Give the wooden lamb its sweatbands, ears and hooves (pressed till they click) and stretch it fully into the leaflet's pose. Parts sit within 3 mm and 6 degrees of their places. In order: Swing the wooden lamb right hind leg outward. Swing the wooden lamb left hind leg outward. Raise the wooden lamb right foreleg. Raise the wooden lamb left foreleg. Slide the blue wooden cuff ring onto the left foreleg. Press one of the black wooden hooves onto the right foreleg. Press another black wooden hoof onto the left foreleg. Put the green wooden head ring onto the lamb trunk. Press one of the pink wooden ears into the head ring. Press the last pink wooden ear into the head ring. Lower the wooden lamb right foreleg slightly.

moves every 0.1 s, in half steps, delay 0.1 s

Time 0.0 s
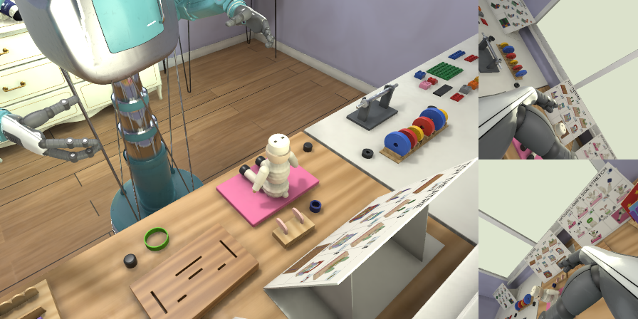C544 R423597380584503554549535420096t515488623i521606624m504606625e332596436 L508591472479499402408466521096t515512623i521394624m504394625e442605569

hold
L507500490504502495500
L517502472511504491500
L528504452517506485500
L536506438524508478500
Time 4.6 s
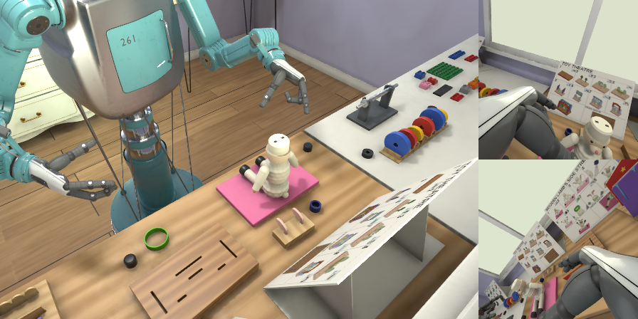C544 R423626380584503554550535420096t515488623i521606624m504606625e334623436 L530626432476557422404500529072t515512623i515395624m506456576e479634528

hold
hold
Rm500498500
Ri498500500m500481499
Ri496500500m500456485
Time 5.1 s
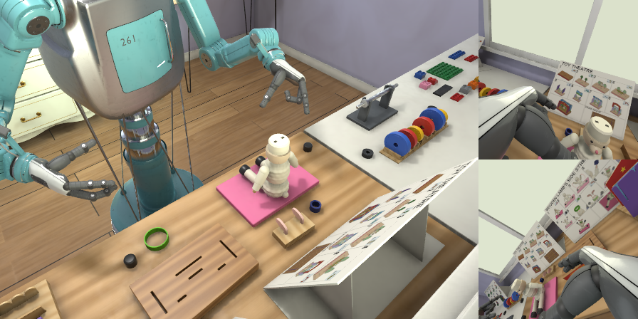C544 R423626380584503554550535420096t515488623i521606624m504606625e334623436 L530626432476557422404500529072t515512623i515395624m506457574e479634528

Ri495500500m501444462
Rm502458456
Ri498500500m502481468
hold
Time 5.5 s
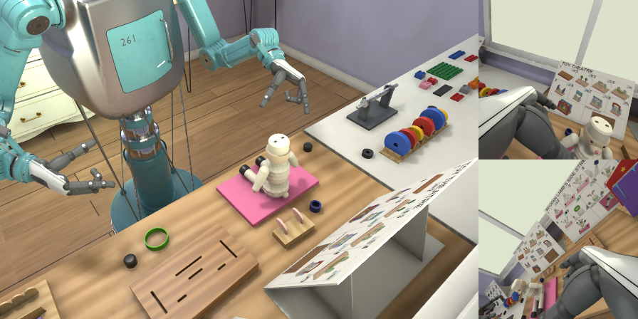C544 R423626380584503554550535420074t515488623i517605624m505548592e334623436 L530626432476557422404500529072t515512623i515395624m506457574e479634528

Rm501499493
Rm500500495
hold
hold
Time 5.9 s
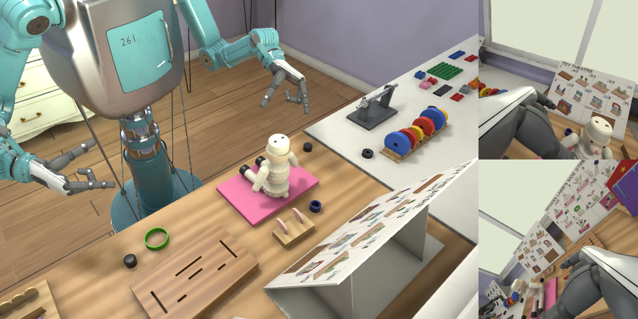C544 R423626380584503554550535420072t515488623i516605624m506544575e334623436 L530626432476557422404500529072t515512623i515395624m506457574e479634528

hold
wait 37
R521504500504498508500t500504501i499497501 L499514508500494500500t500496501i500509502e497504516
R544508501507498517500t500509501i499491501 L501532515500488500500t500491502i500515502e492506533
R566512502509496526500t500511501i500489501 L503552524500480500500t500489501i500516501e484508545
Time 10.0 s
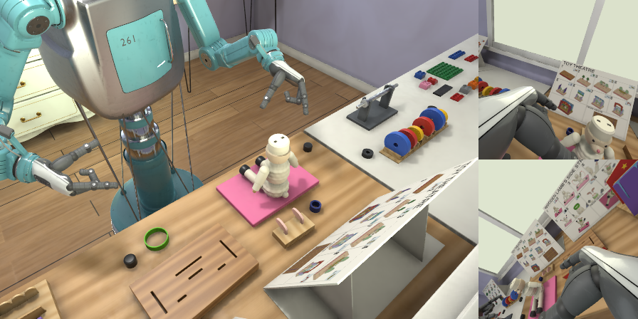C544 R428627380584506555548540422066t515492624i515602625m506544574e333622432 L531629434479558421403500525064t515508624i515403626m506457574e478634531

R580514505511494533500t500513500i500488500 L504566533500476500500t500487500i500512500e474510548
R589516505509496537500t500512500i500488500 L504572535500474500500t500490500i500511500e468512547
R588516507507498538500t500513500i500487500e547494406 L504570533500474500500t500489500i500512500e468510536
R586518508502500539500t500514500i500487500 L504556527500480500500t500488500i500505500e468508521
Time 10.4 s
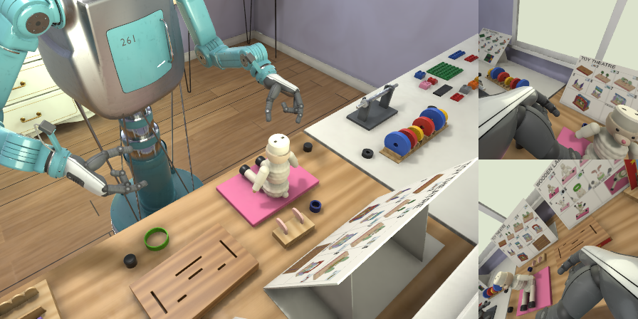C544 R446631382578523559539556427043t515507624i515585625m506544574e339620412 L532643441494558418400500507042t515494625i515419626m506457574e472637541

R581518509496504539500t500511500m500500499 L501538517500486500500t500489500i500505500e477504512
R577522510490506537500t500501500i500499500m500500501 L501518509t500499500i500504500e490502505
R572524512485510533500t500502500i500498500m500500501 L501506503500498500500t500489499i501518497m500500498e499500502
R567528515480512529500t500510499i501487499m500500499 Lt500498500i500501500m500499500
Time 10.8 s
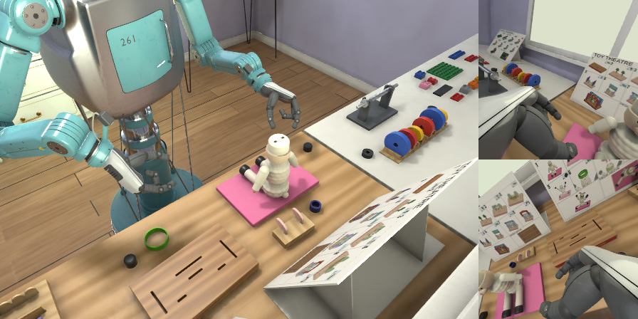C544 R462637384571546554520560422032t515515624i515578625m506543575e356622399 L533649443500558418400500500028t515486625i515427625m506457574e469637543

R562530517475514526500t500501500i500498500m500500499 Li500499500m500500501
R555530519471514518500t500506499i500495499 Lt500501500i499491501
R548526521467516511500t500496500i500506500m500500501
R543524524465516504500
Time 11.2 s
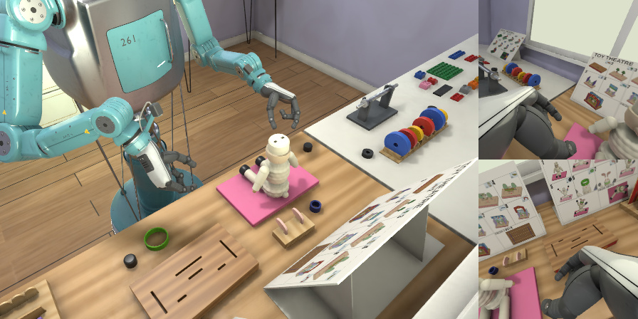C544 R473643387568563538505547412023t515520624i515572625m506543574e369625399 L533649443500558418400500500027t515483624i515425625m506457575e469637543

R537520529465516499500i500504501
R532514531466516495500
R530508532466516489500
R525502535467514485500
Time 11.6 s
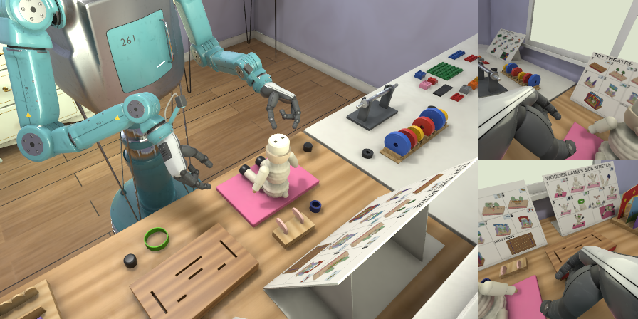C544 R481647393573568509493520402028t515517624i515577626m506543574e379633411 L533649443500557418400500500027t515482624i515424625m506457575e469637543

R520500538468510481500
R516496536473508481500e502514540
R514496530478508485500e505510531
R509496518
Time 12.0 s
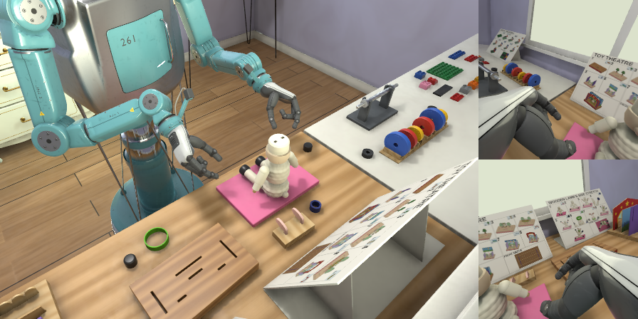C544 R485646399580560493489503401028t515517624i515576626m506543574e379636419 L533649443500557418400500500027t515482624i515424625m506457575e469637543

R503500505497502497500
hold
hold
L485510489e496500499
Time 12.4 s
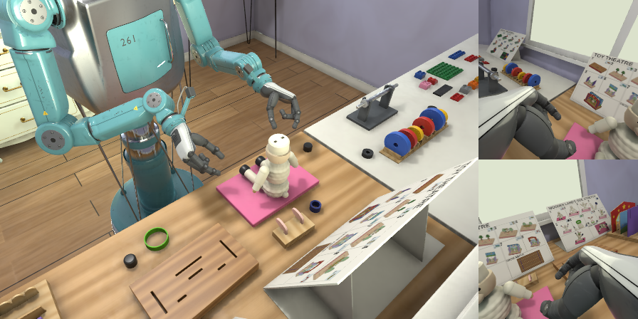C544 R486646400581557490487500401028t515517624i515576626m506543574e380636421 L533649443500557418400500500027t515482624i515424625m506457575e469637543

L468520475500498500500e491502495
L449532461e487504488
L438542451e485504483
L436544450e486504479
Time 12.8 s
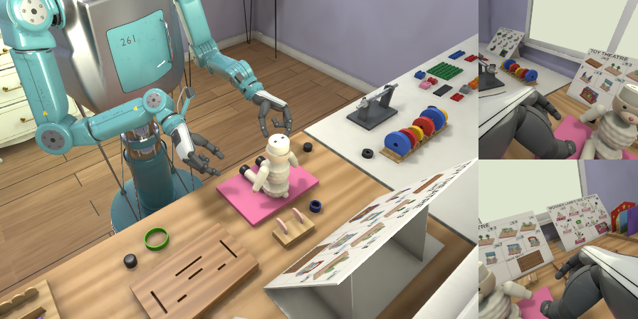C544 R486646400581557490487500401028t515517624i515576626m506543574e380636421 L523655435500558418400500499027t515482624i515424625m506457575e466638540

L445542455500498500500e490502478
L469542467e502500482
L488542477e512496487
L502544486e518496491
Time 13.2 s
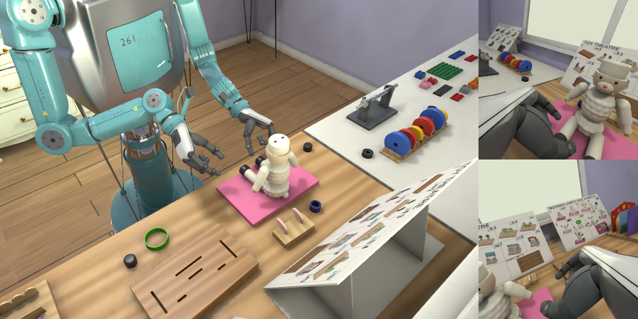C544 R486646400581557490487500401028t515517624i515576626m506543574e380636421 L515664428501557418400500498027t515482624i515424625m506457575e466638536

R501502503 L511540491e516496490
R512510514500502500500 L523526507500504500500
R526522529500506500500e529506526 L533510521500508500500
R543536549500510500500e553504525 L541504530500508500500e537490529
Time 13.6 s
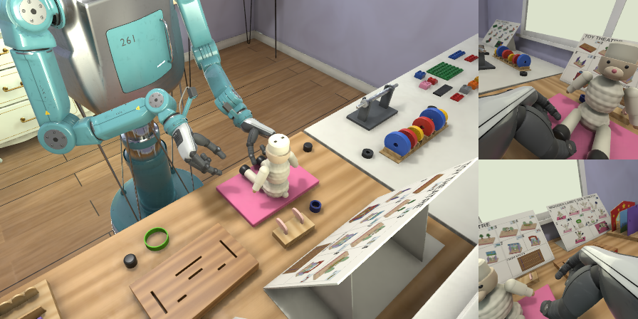C544 R488648403581557488485500401028t515517624i515576626m506543574e383637424 L520670429499557418400500501028t516483624i515424625m506457575e472637537

R553546563500514500500e568500538 L546502527500510500500e542488528
R557548566500514500500e573498555 L548500520500510500500t499500500
R553548563500512500500e568494557 L550498516500510500500
R540544540500508500500e554490530 L545498510500508500500
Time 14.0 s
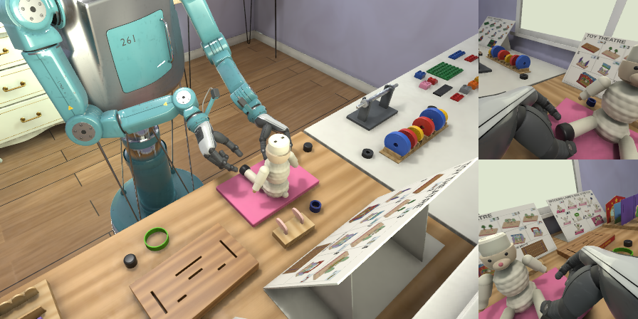C544 R500658416580557480476500403028t515517624i515576626m506543574e398637434 L529670433493557418400500508028t515483624i515424625m506457575e481633542

R524542516500504500500e538490499 L539500504500506500500
R515544499e526490483 L530500499500506500500
R508544488e516494484 L525500500
R491532481501498503500 L515500500500502500500
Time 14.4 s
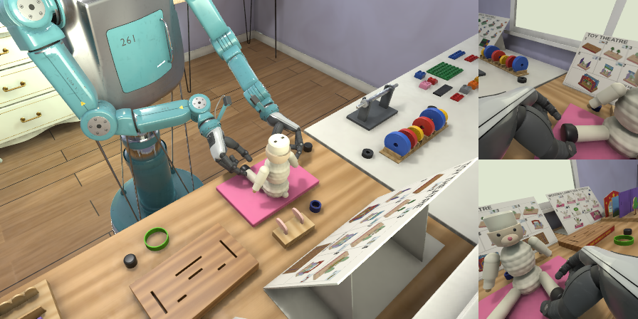C544 R504667418579557478474500404028t515517624i515576626m506543574e404635434 L536670434490557419401500512028t515484624i515424625m506457575e487630542

R476518476501494503500 L506496502t500498500
R465508470500492500500 L496484505
R463502465500490500500 L491472508t501497500
R465500459500490500500 L490466499500498500500
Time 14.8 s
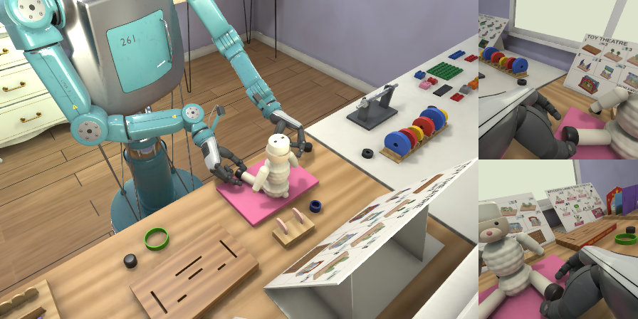C544 R499670412580557482478500403029t516516624i515576626m506543574e399636429 L536668435490557419401500513028t515483624i515424625m506457575e490629543

R470498457500490500500t499501501e456496453 L493464481500496500500t501500500
R476500457500492500500t499502501 L499470451500492500500t500501500
R484500459500494500500 L505478430500490500500
R490500465500494500500 L504486434502490501500
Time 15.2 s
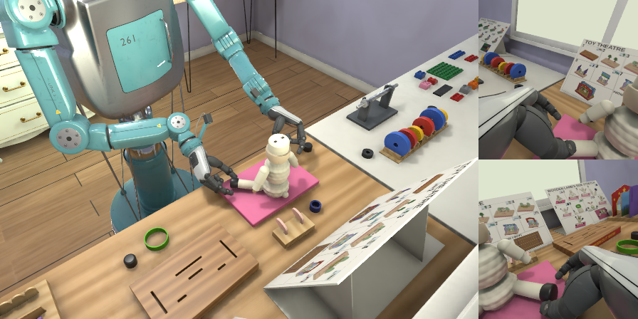C544 R493670404581557487484500401029t515516625i515576626m506543574e389635420 L536661428493557418400500508027t515482624i515424625m506457575e489629540

R494500473 L505490451502492501500
R497500484500498500500t500502499 L504494474500496500500
R499498496 L501498492
R497486503
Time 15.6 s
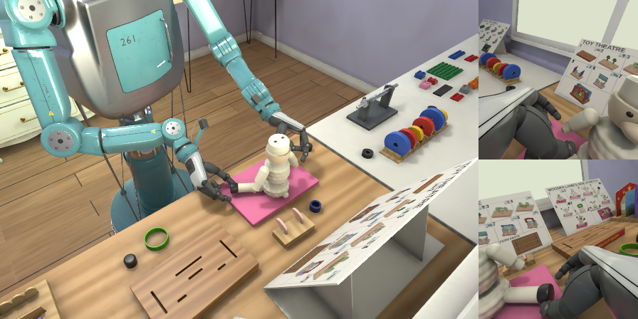C544 R492670399581557489487500401029t514516625i515576626m506543574e386634416 L537659419497558418400500504028t515483624i515424625m506457575e487630528

R493474508
R501466509500502500500
R518464504500504500500t500499500e521498498
R547468490500508500500e552494502
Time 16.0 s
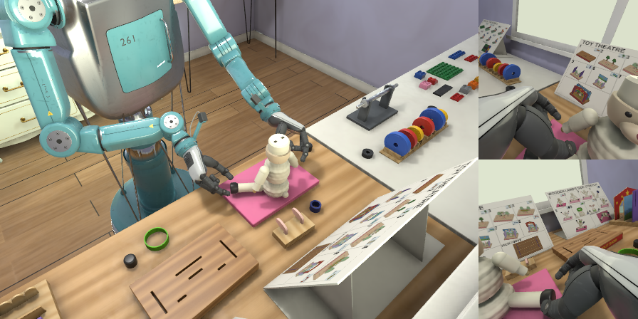C544 R492664400581557488486500401027t515519624i515576626m506543574e385634416 L536659419497558418400500504028t515483624i515424625m506457575e487630528

R565478479500510500500e574488498
R564484478500510500500e570484497
R547488483500506500500
R524492491500504500500
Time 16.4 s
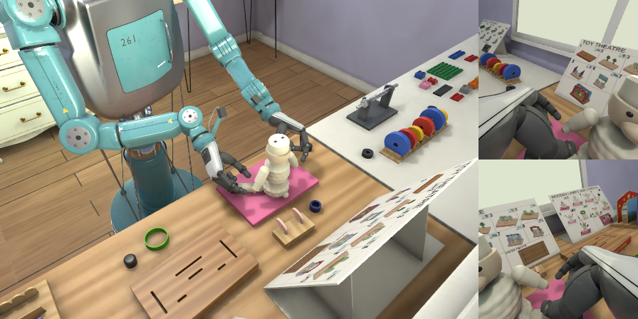C544 R505659396580557483479500402028t515518624i515576626m506543574e401631416 L537659419497558418400500504028t515483624i515424625m506457575e487630528

R508498496
hold
R500500500
R503500499 L503500499
R511506491 L508504488
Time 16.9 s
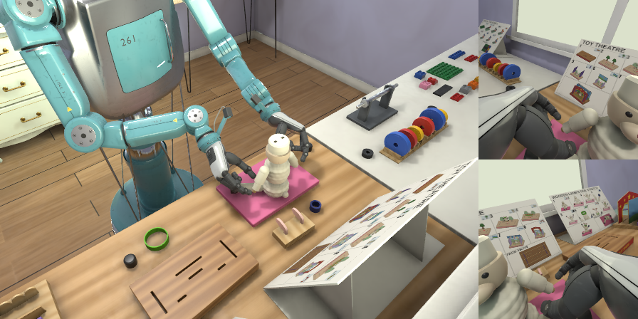C544 R506659395580557482478500402028t515518624i515576626m506543574e402631416 L537659419497558418400500504028t515483624i515424625m506457575e488630528

R521510481 L512510475
R528512477 L515514465e508486461
R527512475 L519512466
R510508474 L524506483
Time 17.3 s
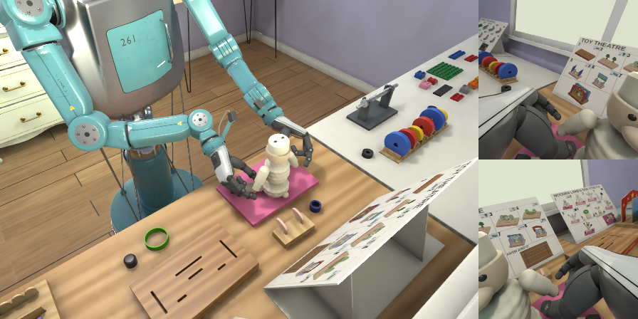C544 R510661392580557482478500402028t515518624i515576626m506543574e406630416 L539661415497558418400500504028t515483624i515424625m506457575e489628522

R491500474 L529500503
R476490476 L529490515
R471482474 L531482522t501498500
R472474476t501502500e469498471 L529474522t501497500
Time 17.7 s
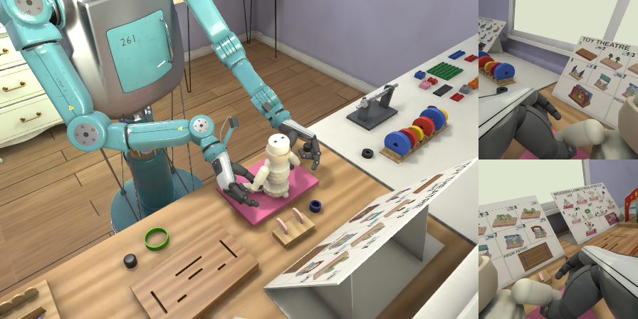C544 R509661387580557482478500402030t514515624i515576626m506543574e405629414 L544661414496557418400500504030t514485625i515424625m506457575e492626520

R475470479t501503500 L526468519t501496500
R481464486 L520462515
R487460489t502504500 L515458511t502496500
R494456494 L508456507t502496500
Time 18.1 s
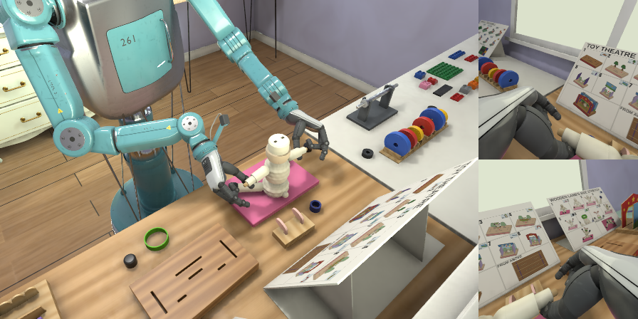C544 R504654383580557482478500402030t514516624i515576626m506543574e399629408 L550654418497558418400500504029t514484625i515424625m506457575e497623525

R499456497 L502456501e518486510
R505460504t502503500 L497460497t502497499e515488505
R509466505 L492464493e508492501
R510474507t503502500 L492472493t502499500e505496497
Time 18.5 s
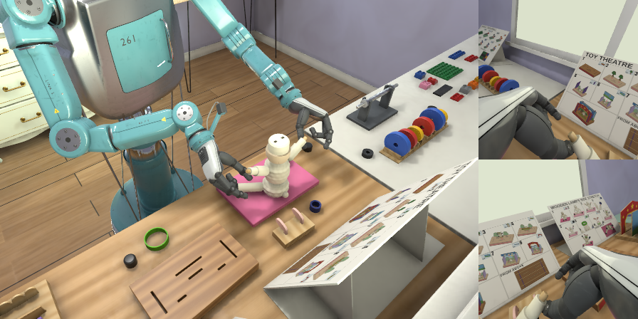C544 R504645382580558482478500402027t514519624i515576626m506543574e400628407 L550645418497558418400500504025t514480624i515424625m506457575e500621526

R508480507t503501500 L494480494t502501500
R505490504t503500500 L495492496
Rt502499500 Lt502502500
Rt502498500 Lt502503500
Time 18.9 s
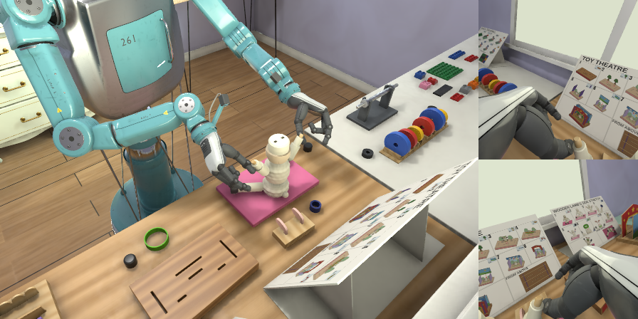C544 R505642383580557482478500402025t516520624i515576626m506543574e401627407 L549642417497558418400500504025t515480624i515424625m506457575e500621526

hold
R497500501t501497501 L499500502t502504501
R485496501 L502496513t502504501
R469490499t501496501e473500485 L504490527t502504501
R454488492t500499500 L508480534
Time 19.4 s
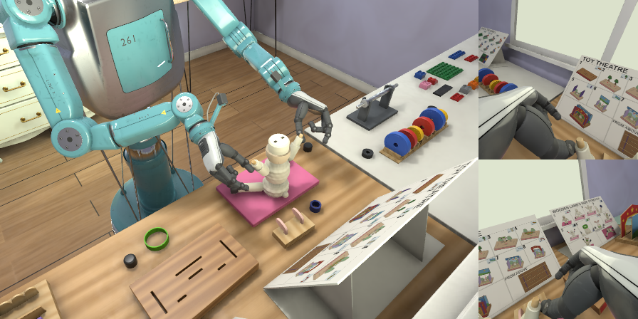C544 R502641383580557482478500402029t516517625i515576626m506543574e399627406 L549641420497557418400500504028t517484625i515424625m506457575e501621529

R449490484 L509472532t499500500
R444496472t499501499 L506456521t498499500
R443498461 L503444509
R453500464e448488473 L501448503
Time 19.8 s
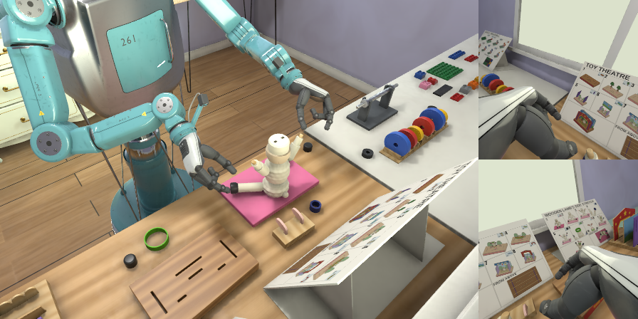C544 R490639378580557482478500402028t516517624i515576626m506543574e387627401 L551632425497557418400500504028t515484625i515424625m506457575e504618533

R467500473 L500464500
R483500486 L500482500
hold
hold
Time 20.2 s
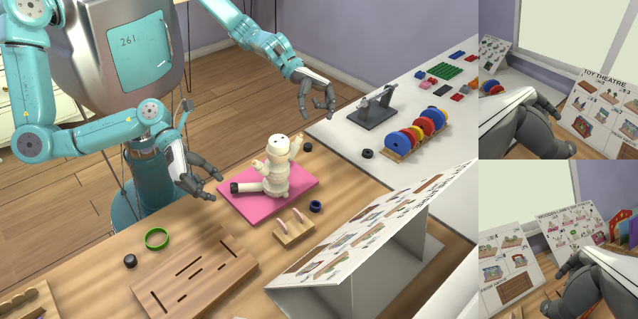C544 R486639374580557482478500402028t516517624i515576626m506543574e382625398 L551627425497558418400500504028t515483625i515424625m506457575e505617533

hold
B503498503
B512493512
B525486523
B537479534
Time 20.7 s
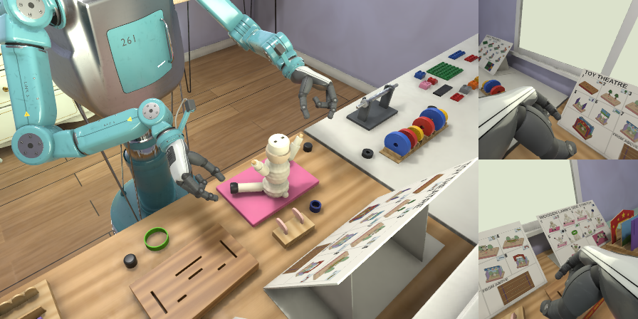C544 R488639374580557483480500402028t516517624i515576626m506543574e384625396 L552626425498557418400500503028t515483625i515424625m506457575e506617532

B546475542
B550473546
B549473545
B545475542
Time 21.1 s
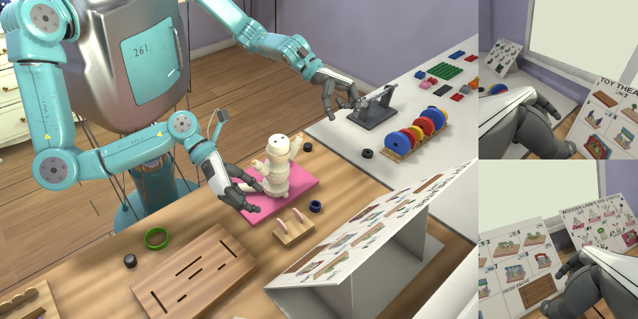C544 R513639365582557493492500400028t516517624i515576626m506543574e407625375 L570627424508558419400500490028t515483625i515424625m506457575e510617525

B538479535
B527485526
B514493514
hold
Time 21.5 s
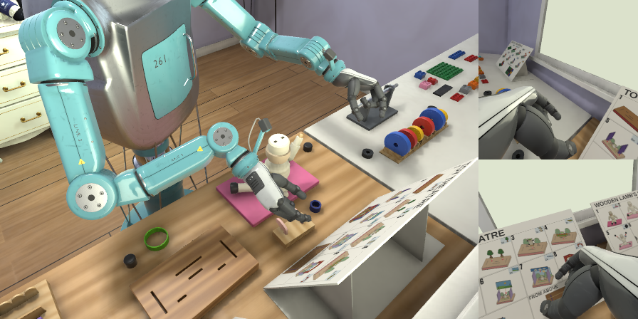C544 R537640360582558503503500400028t516517624i515576626m506543574e431625357 L587627425517558420402500479028t515483625i515424625m506457575e516617519

hold
hold
hold
hold
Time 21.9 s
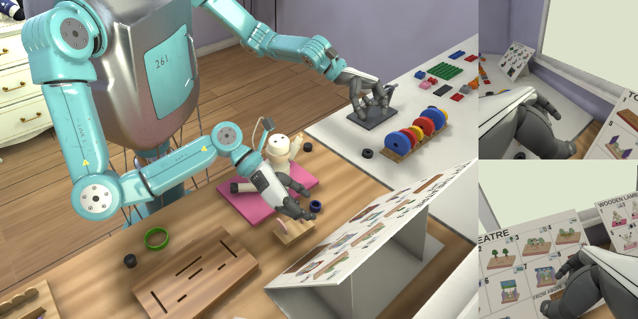C544 R536639360582557503504500400028t516517624i515576626m506543574e430625358 L587627426517558420402500479028t515483625i515424625m506457575e516617519

hold
R510502501499490502500
R522506503499478504500
R530508505498470506500
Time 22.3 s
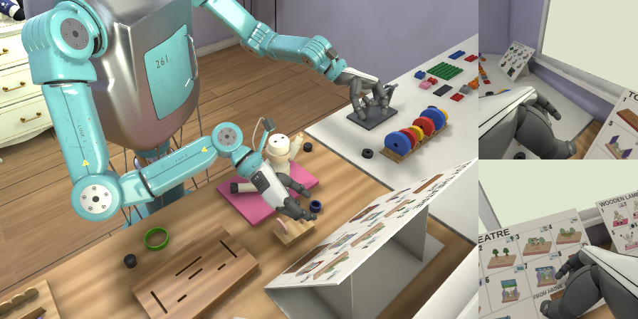C544 R537639361581558505506500400028t516517624i515576626m506543574e430625357 L587627426517558420402500479028t515483625i515424625m506457575e516617519

R532510506499464508500
R532510506499462508500
R527512507498464508500
R522516511498464508500e508470469
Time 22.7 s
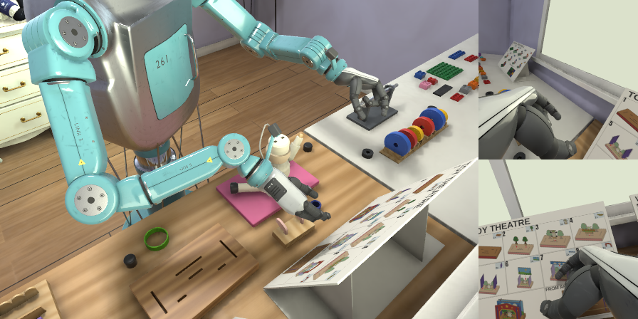C544 R545642363573563526534500406028t516517624i515576626m506543574e432619350 L587627426517558420402500479028t515483625i515424625m506457575e516617519

R517520514498464508500e508468469
R510524516496464505500e507470473
R507526519496462505500e507472477
R505528518496462507500e513472479
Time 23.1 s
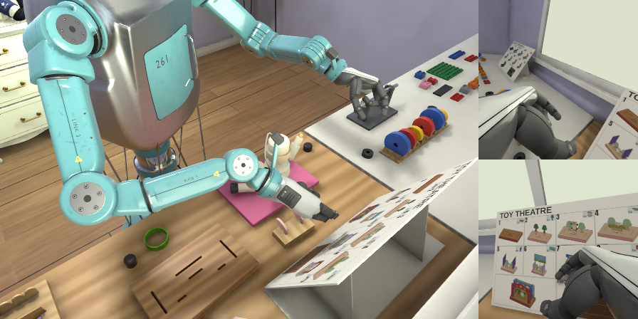C544 R547647367561567542558499418028t516517624i515576626m506543574e434613344 L587627426517558420402500479028t515483625i515424625m506457575e516617519

R507528519496464507500e519470481
R507528519494464505500e525468481
R506526521494464505500
R506526521494464505500
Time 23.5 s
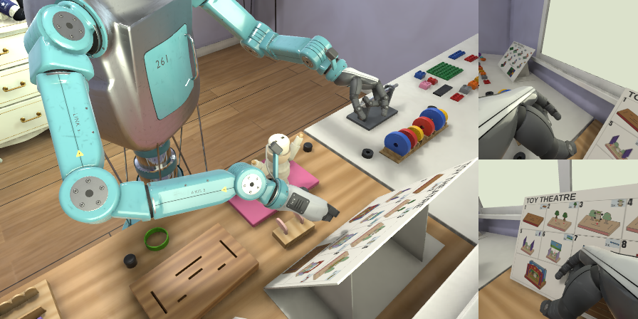C544 R548653371547571553575499434028t516517624i515576626m506543574e438608341 L587627426517558420402500479028t515483625i515424625m506457575e516617519

R506526521494464505500
R505526523494464505500
R506526521494466505500
R505522510492474504500e551456506
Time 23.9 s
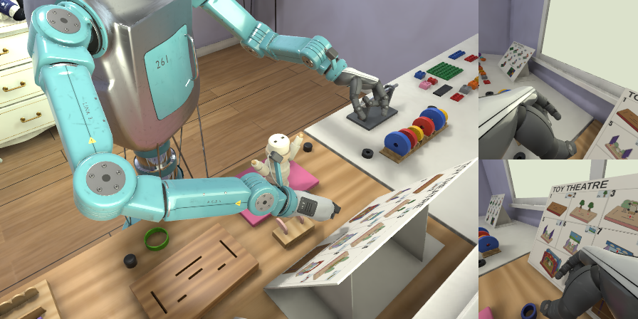C544 R549659377527575561592500460028t515517624i515576626m506543574e451595339 L587627426517558420402500479028t515483625i515424625m506457575e516617519

R505518506493478502500e523498514
R502518513495478503500e509526519
R503516516497478501500e508532521
R503516516497476501500
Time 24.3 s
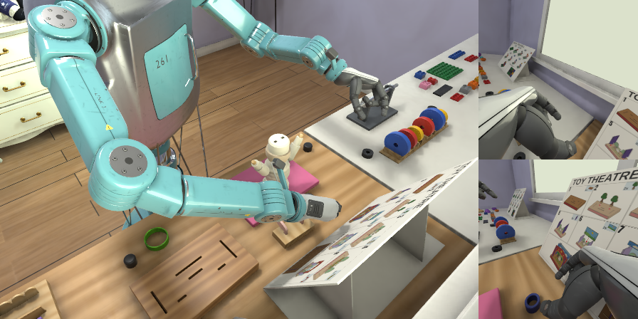C544 R549663379515578561597500476028t516517624i515576626m506543574e454597342 L587627426517558420402500479028t515483625i515424625m506457575e516617519

R501516515496478501500
hold
hold
R500500500500500500500
